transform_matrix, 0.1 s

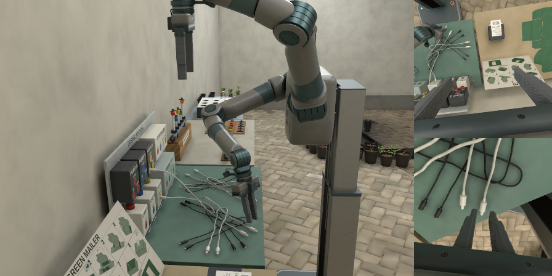R 278 220 59, -19 15 -97, -61 -79 0, 25. L 479 510 713, 0 0 -100, 0 100 0, 128. Base. Camera 288 1671 887, 11 -94 -31, -99 -11 -3
right matrix: 0.766 -0.614 -0.191 0.278 -0.595 -0.790 0.149 0.220 -0.243 0.000 -0.970 0.059; gripper: 0.025
left matrix: -1.000 -0.001 -0.002 0.479 -0.001 1.000 -0.001 0.510 0.002 -0.001 -1.000 0.713; gripper: 0.128
base: 0.000 0.000 0.000

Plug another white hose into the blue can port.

right matrix: 0.763 -0.618 -0.191 0.278 -0.599 -0.786 0.150 0.220 -0.243 0.000 -0.970 0.053
left matrix: -1.000 -0.001 -0.002 0.479 -0.001 1.000 -0.003 0.511 0.002 -0.003 -1.000 0.713
